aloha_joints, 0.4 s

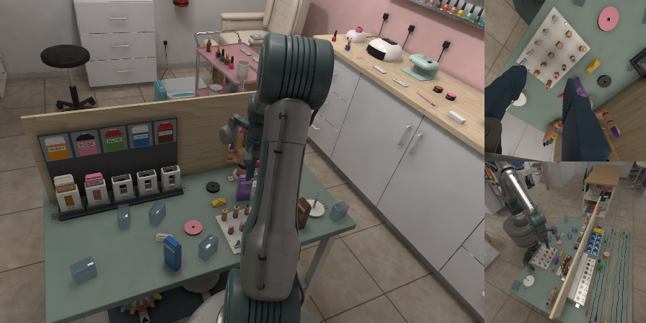R joints 49 21 114 -1 43 39, 348 -369 181, 1 -3 -100, 100 5 1, 63. Torso joints 157. Base. Camera -98 290 878, 46 -62 -63, -74 -67 12
[0.854, 0.369, 1.984, -0.016, 0.756, 0.681, 0.70, 0.157, 0.000, 0.000, 0.000]

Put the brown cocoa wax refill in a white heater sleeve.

[1.053, 0.414, 1.924, -0.025, 0.778, 0.705, 0.70, 0.157, 0.000, 0.000, 0.000]
